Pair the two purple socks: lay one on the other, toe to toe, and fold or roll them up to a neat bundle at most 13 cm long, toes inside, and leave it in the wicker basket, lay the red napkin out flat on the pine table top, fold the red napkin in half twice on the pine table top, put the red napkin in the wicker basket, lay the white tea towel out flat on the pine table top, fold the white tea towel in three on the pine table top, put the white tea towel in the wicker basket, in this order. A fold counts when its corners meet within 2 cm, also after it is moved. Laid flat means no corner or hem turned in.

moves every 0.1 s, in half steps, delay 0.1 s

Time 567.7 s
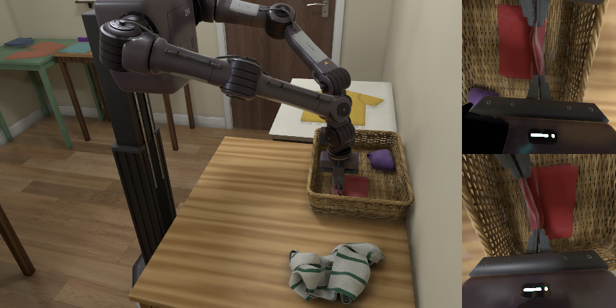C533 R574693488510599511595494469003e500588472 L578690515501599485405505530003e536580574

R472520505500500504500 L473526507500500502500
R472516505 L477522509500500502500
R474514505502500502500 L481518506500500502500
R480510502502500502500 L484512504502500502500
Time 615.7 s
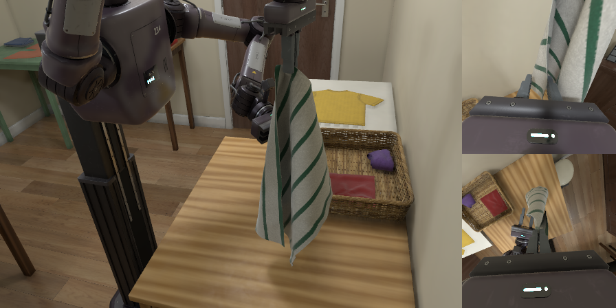C533 R526567426500600500440500420002e449501411 L535617432556523420418500443030e518585562

hold
hold
hold
L498498500
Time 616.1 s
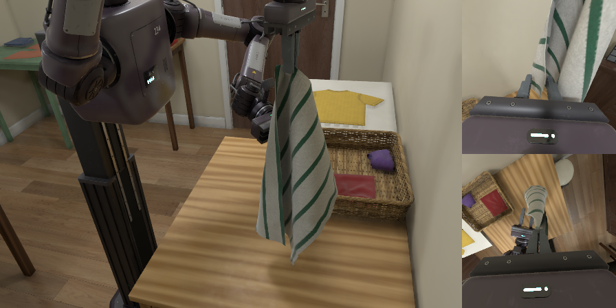C533 R526567426500600500440500420002e449501411 L535617432556523420418500443030e518585562

hold
hold
hold
hold
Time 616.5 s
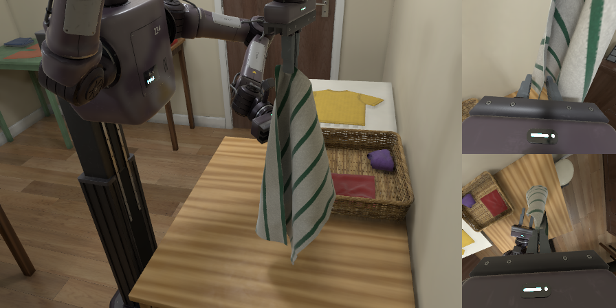C533 R526567426500600500440500420002e449501411 L535617432556523420418500443030e518585562

hold
hold
hold
hold
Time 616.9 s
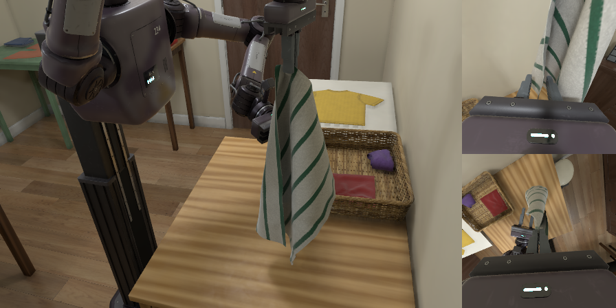C533 R526567426500600500440500420002e449501411 L535617432556523420418500443030e518585562

hold
hold
hold
hold
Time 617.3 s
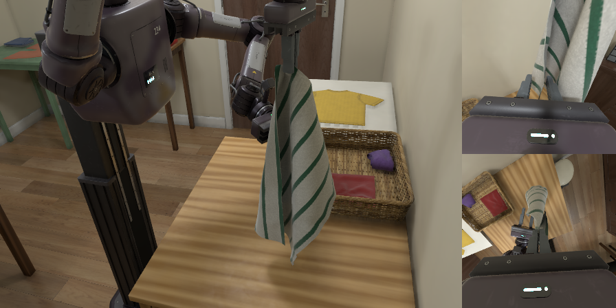C533 R526567426500600500440500420002e449501411 L535617432556523420418500443030e518585562

hold
hold
hold
hold
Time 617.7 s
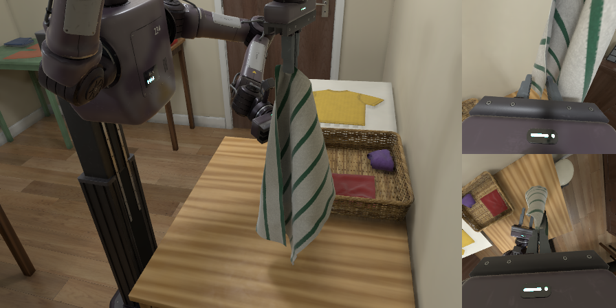C533 R526567426500600500440500420002e449501411 L535617432556523420418500443030e518585562

hold
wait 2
L498500500500500500470
hold
hold
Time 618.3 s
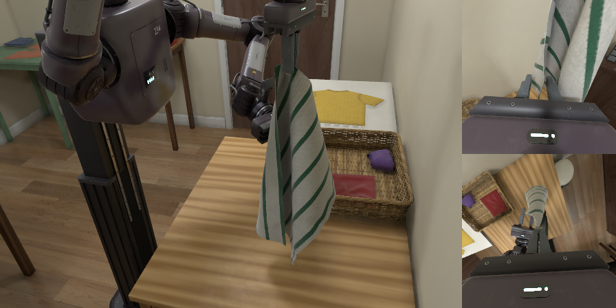C533 R526567426500600500440500420002e449501411 L536617432556523420418500443030e518585562

L496498500
hold
hold
hold
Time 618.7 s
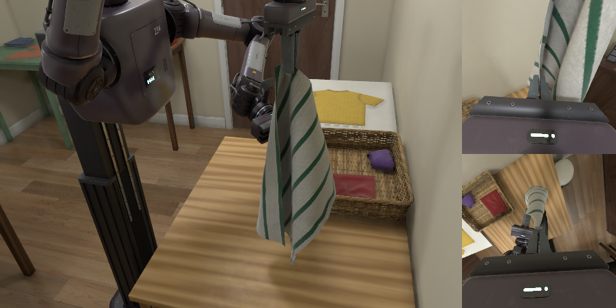C533 R526567426500600500440500420002e449501411 L535617432556523420418500443002e518585562

hold
hold
hold
hold
R497498494498490500500 L502496504504506502500
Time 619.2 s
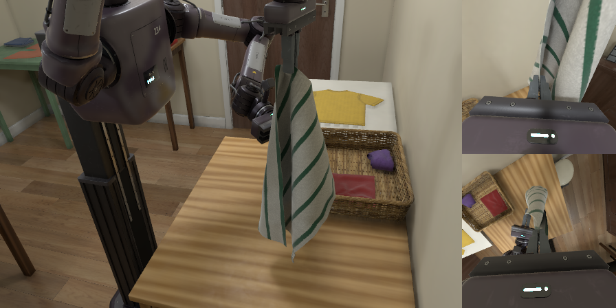C533 R526567426500600500440500420002e449501411 L535617432556523420418500443002e518585562

R499498488498478498500 L507492511511512505500
R502498486500470498500 L512492517515516506500
R502500484500466498500 L512490519517518506500
R502500484498464496500 L512490519517518506500
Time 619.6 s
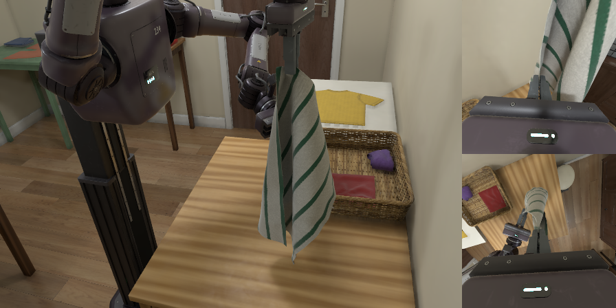C533 R526567424500600500453500412002e448500412 L537616434549529418414501449002e518581567

R502500482495462494500e492496505 L512488519519518506500
R502498482495462494500e490496503 L512486519519518504500
R500498482497464494500e494498499 L512486519520516502500
R502500482497464494500e499504488 L512486517520516500500
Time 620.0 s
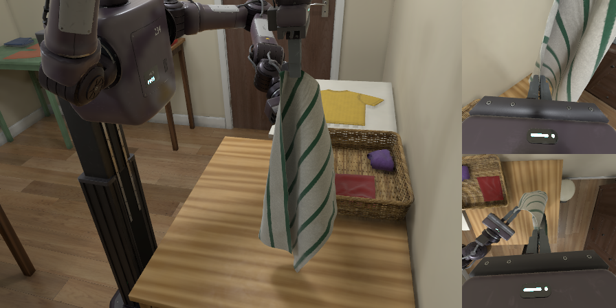C533 R527567420504600498479499402002e446499412 L541614439536542417408504461002e517573572

R504502481495464494500e502506486 L512484515520516500500
R502502482493464495500e501504486 L514482515520516498500
R502500482493464495500e500508482 L512482515520516498500
R502500482493462495500e500510480 L510482515520516498500
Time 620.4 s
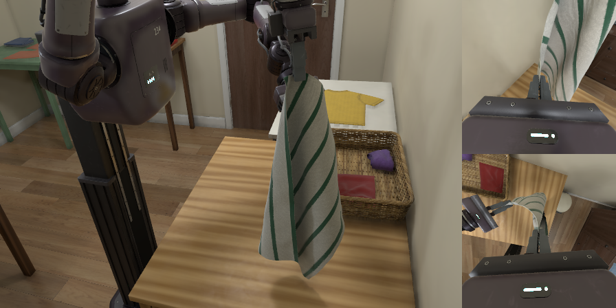C533 R529568416509600496507496400002e444499408 L544611442527554421404509474002e518565573

R502502482493464493500e502510478 L508480515520516496500
R502502484493464493500e498508480 L507478513519516494500
R500502484491464495500e498510482 L509478513519514492500
R502502482491464493500e500510480 L509478513521514492500
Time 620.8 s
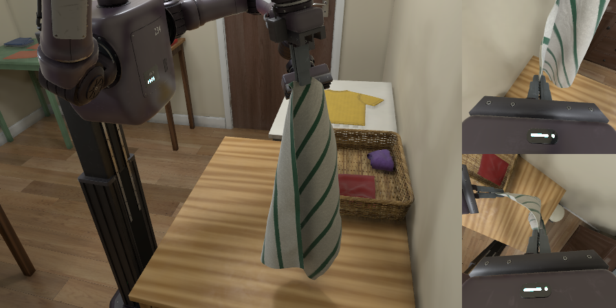C533 R530568412515599495534490407002e442501403 L547607446519565427402515487002e518558570

R502504482491464493500e496508480 L507476511521514492500
R502504482489466493500e498512478 L507476511521512490500
R502504484489466493500e500514478 L507476511521512490500
R502506484487466493500e498512478 L507474509521512488500
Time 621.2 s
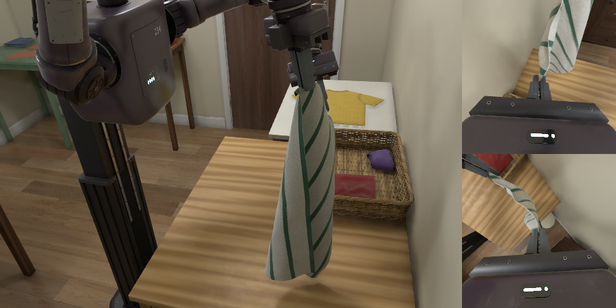C533 R531569408521597492557481420002e440503398 L549602448517575436403522500002e519550566

R502506484487466493500e497514476 L507474509521512488500
R502506484487466493500e496514478 L505476508521510486500
R502506484487466493500e495516476 L505474506521510486500
R502508484485466492500e495518472 L505472508522510484500
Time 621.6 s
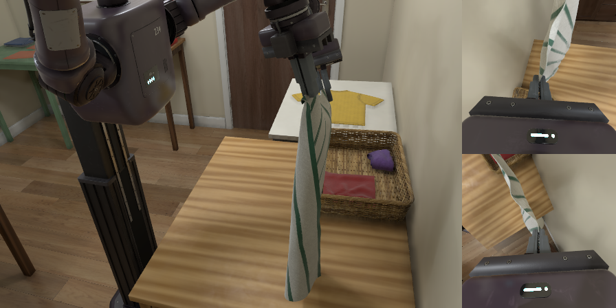C533 R532571404528595490575471440002e438506392 L551596450519583447405530512002e519542559

R502510482485470492500e493518475 L505470508522508482500
R504512479485474490500e493522473 L504466504524502479500
R506516477487478487500e492528465 L504462502526498475500e482446446
R505520475488484485500e492536459 L504462500523496473500e470434441
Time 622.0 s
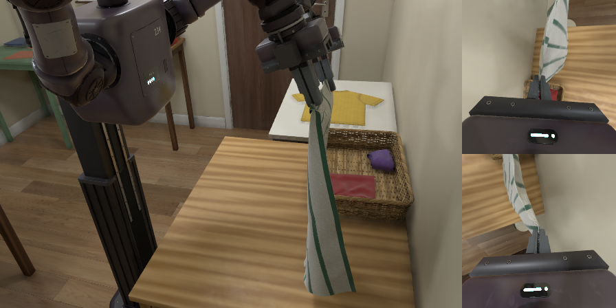C533 R534573400537592487584461463002e435510386 L553590451528587461411539523002e517532551

R507522473490490483500e492540459 L506462495521492474500e459428438
R513520474490494481500e495536468 L513466493517488474500e459442438
R526520477492498481500e503534474 L525476491511490475500e472466443
R546518477494500481500e518534480 L545492489505492475500
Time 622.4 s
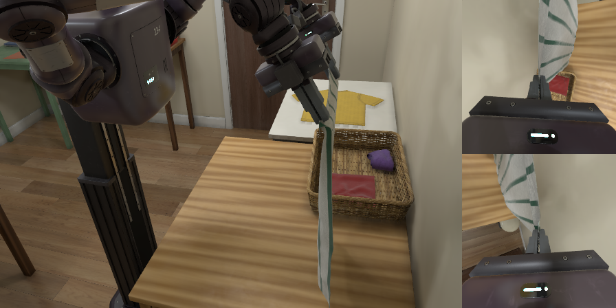C533 R536578394550585484581448474002e432518377 L555582450547585477419552526002e509518539

R564516477494500479500e529530489 L563504485498496478500
R572516478492502479500e535534490 L573512484494500479500
R572514478492502479500e540534494 L575514484494500479500e522534482
R570512478492500479500e538526498 L573514482494500479500e524536479
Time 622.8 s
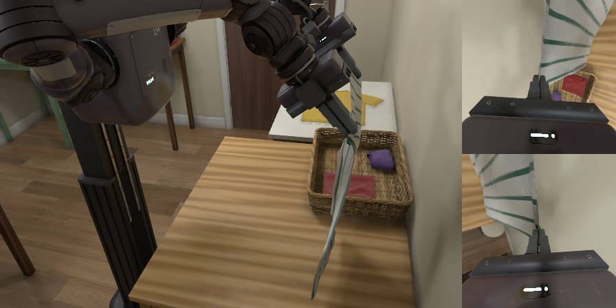C533 R549582388562576480572435477002e437525374 L567582445562576479428565524002e508518531

R570512476492500479500e537520504 L570514480492500479500e518532478
R566512477494502479500e539520508 L566514481492500479500
R560510480494502481500e537520508 L563512485494500481500
R547506485495500487500 L549510491495500487500
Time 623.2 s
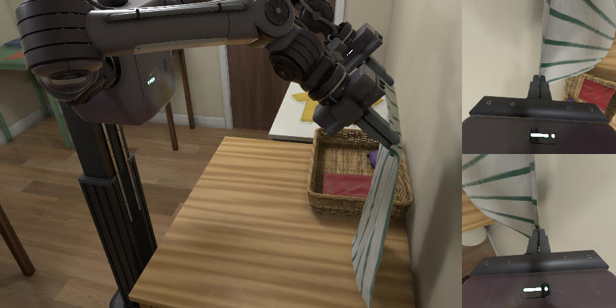C533 R565586383573564476561424480002e444530374 L583585440573564476439576520002e512524527

R529504493497500490500 L530508497495500490500
R512500497 L512502503
hold
R496496500
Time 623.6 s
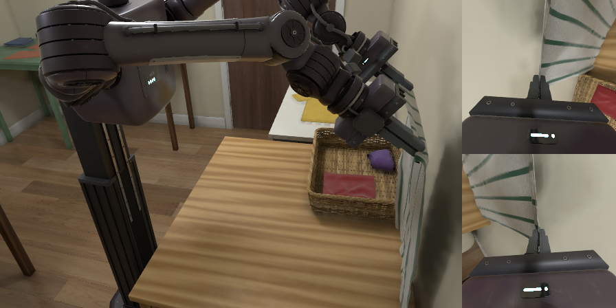C533 R573587381577558475555419482002e448532374 L591587438577558474445581518002e513527525

hold
hold
hold
hold
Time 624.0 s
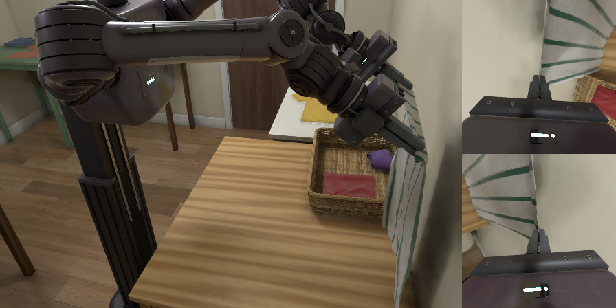C533 R572587381578558475555419482002e448532374 L591587438577558474445581518002e513527525

hold
hold
hold
hold
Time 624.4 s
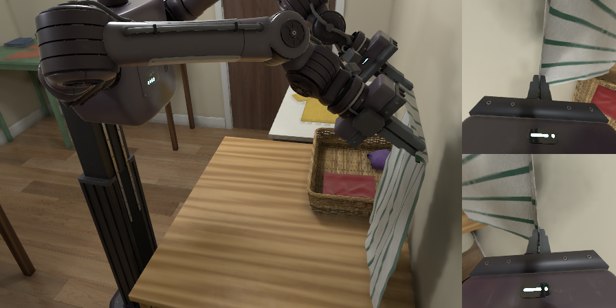C533 R573587381578558475555419482002e448532374 L591587438577558474445581518002e513527525

hold
hold
hold
hold
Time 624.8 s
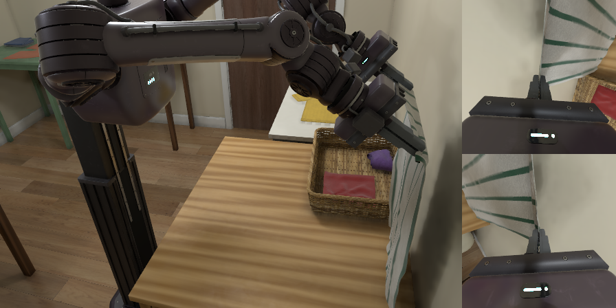C533 R573587381578558475555419482002e448532374 L591587438577558474445581518002e513527525

hold
hold
hold
hold
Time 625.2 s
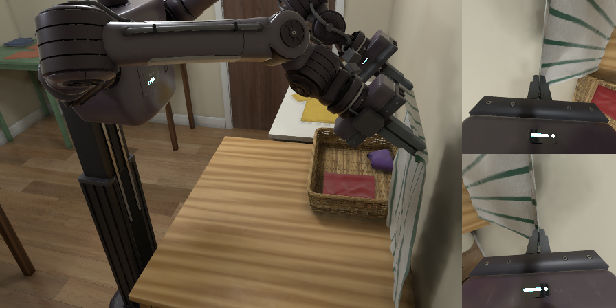C533 R572587381578558475555419482002e448532374 L591587438577558474445581518002e513527525

hold
hold
hold
hold
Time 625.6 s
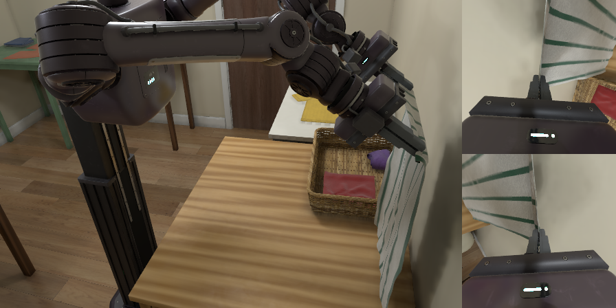C533 R573587381578558475555419482002e448532374 L591587438577558474445581518002e513527525

hold
hold
hold
hold
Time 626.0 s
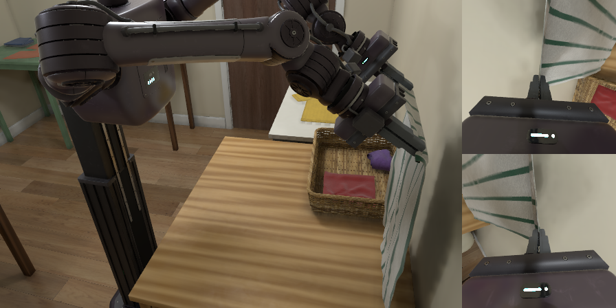C533 R573587381578558475555419482002e448532374 L591587438577558474445581518002e513527525

hold
hold
hold
hold
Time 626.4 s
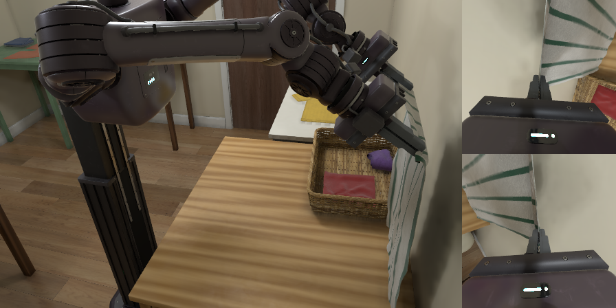C533 R573587381578558475555419482002e448532374 L591587438577558474445581518002e513527525

hold
hold
hold
hold
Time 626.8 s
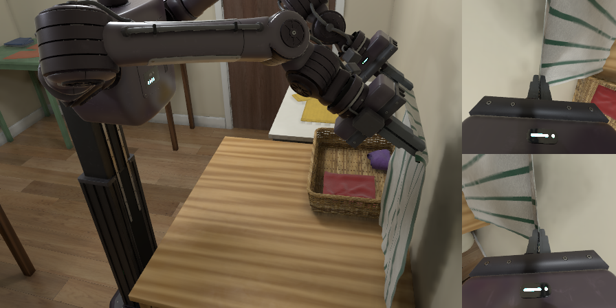C533 R573587381578558475555419482002e448532374 L591587438577558474445581518002e513527525

hold
hold
hold
hold
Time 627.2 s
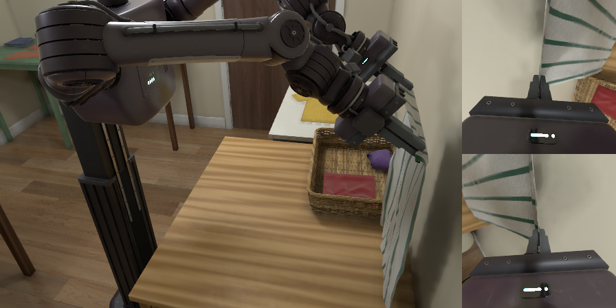C533 R573587381578558475555419482002e448532374 L591587438577558474445581518002e513527525

hold
hold
hold
hold
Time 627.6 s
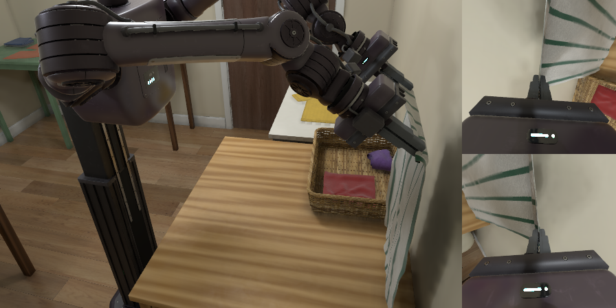C533 R573587381578558475555419482002e448532374 L591587438577558474445581518002e513527525

hold
hold
hold
hold
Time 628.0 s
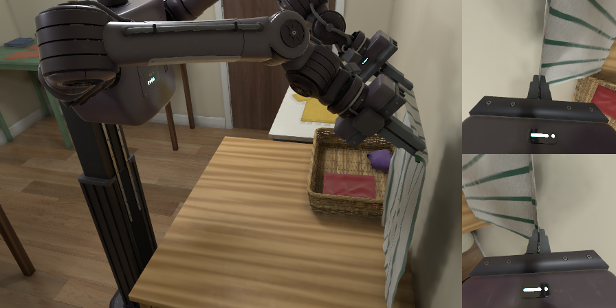C533 R573587381578558475555419482002e448532374 L591587438577558474445581518002e513527525

hold
hold
hold
hold
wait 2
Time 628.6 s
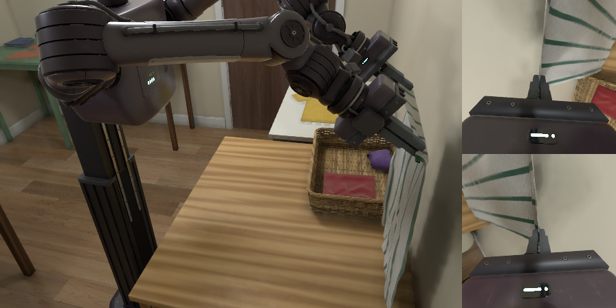C533 R573587381578558475555419482002e448532374 L591587438577558474445581518002e513527525

hold
R488504505500500504500 L491508509500498504500
R481510508501500506500 L481516510503498506500
R475512509501502508500 L475522511503500508500
R469514511503502510500 L471522511503500510500
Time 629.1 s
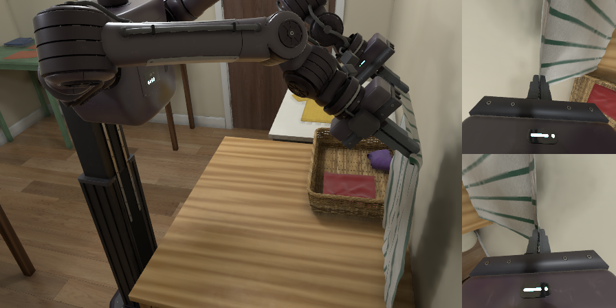C533 R570589381576560476558420482002e447532374 L589589438576561476443580519002e513527524

R467514514503500512500 L467522514503500512500
R465514512503500512500 L463520514503500512500
R463514514503500514500 L461516514503500514500
R459516514503500514500e499510494 L459514514503500514500
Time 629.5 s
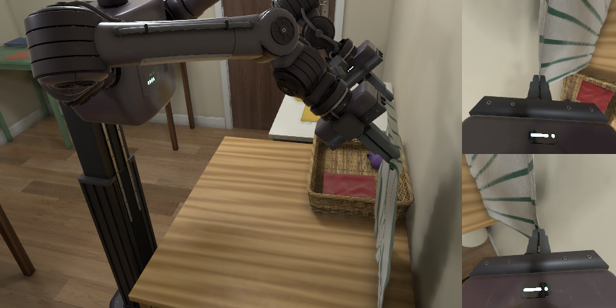C533 R563593384570567477564426479002e445532373 L581594440570568477436574521002e514528526

R457518515503500514500 L457516515503500514500
R455522515506500515500 L456520517506500515500
R454524517506500517500 L454524519506500517500e500500500
R450530517504500518500 L450530519506500517500e500502500
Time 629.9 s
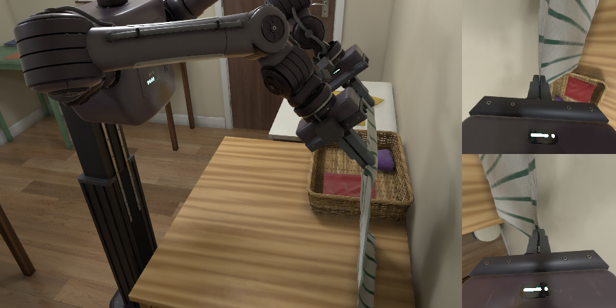C533 R554597386562576480572435477002e443534371 L572598443562576479428565524002e514528528

R446538520504502518500 L446538520506500517500e504508502
R442544520506502517500 L444544520506500517500
R440552520506500517500 L440550522506500517500
R438558523504498518500 L436556523506500517500
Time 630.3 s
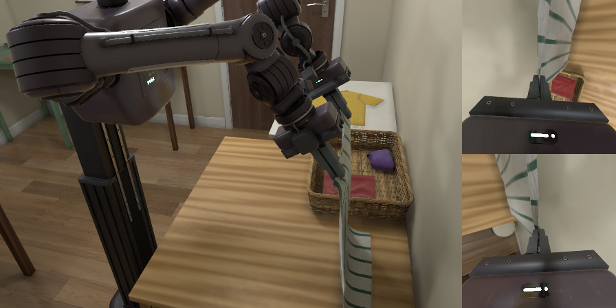C533 R542607390552584483580445474002e441535370 L561607447552584483420554526002e515528529

R434560523504500518500 L434560523504500518500
R434560523506500517500e497512494 L436560525504500518500
R434560523506500517500 L436560525506500517500
R436558523506500517500 L436560525506500517500e507520493
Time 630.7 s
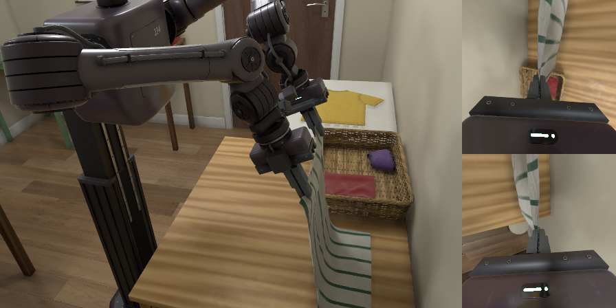C533 R528620395541590487586457472002e438538367 L547621451540591486414543528002e517533531

R436560521504500518500 L434560523506500517500
R434560521504500518500 L434558523506500517500
R434560523506500517500e501534490 L436558523506500517500
R436560523506500517500e503536492 L436560525506500515500
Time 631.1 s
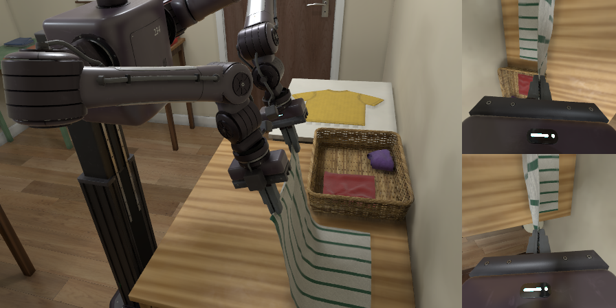C533 R514634399528595490591470471002e437542366 L532634456528595490409530530002e519538530

R436560521504500518500e508530495 L434560523506500515500
R436560521504500516500e508524497 L436558523506500517500
R436560523506500515500 L436558525506500517500
R434560523506500517500e504534496 L434560523504500518500
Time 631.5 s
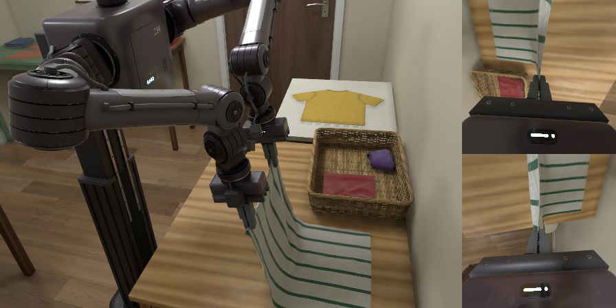C533 R500648404516598494594483470002e437549364 L518648461516599495406517531002e521545529

R434560523504500518500e506540495 L436560523504500518500
R436558521504500516500 L436558523506500515500
R440556520506500515500e506538499 L438558523505500513500
R440556520503500514500e502540498 L440558522503500510500
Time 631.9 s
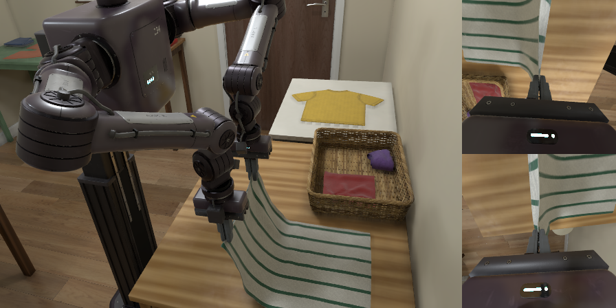C533 R486661408504600498595496470002e438557363 L504661465504600498405504531002e523554527

R442554520503500512500 L442554522501500506500
R444552520503500510500 L444552520
R446550520503500510500 L446554520
R448550518503500510500e498538502 L448554520e494538479
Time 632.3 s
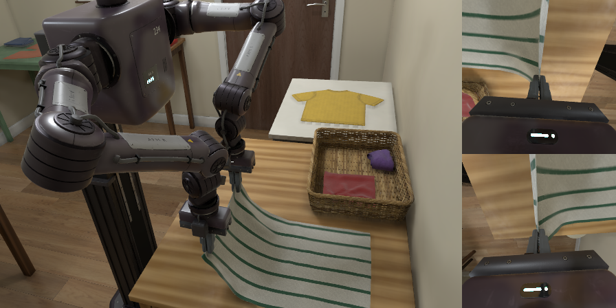C533 R473674412495600501595505469002e437565363 L492674469500600499405501531002e523564524

R446550518503500510500e498538502 L448554520
R446550518503500508500e503532506 L446552518
R448550518501500508500e507530505 L446552520
R448550520503500510500e501538506 L448552520
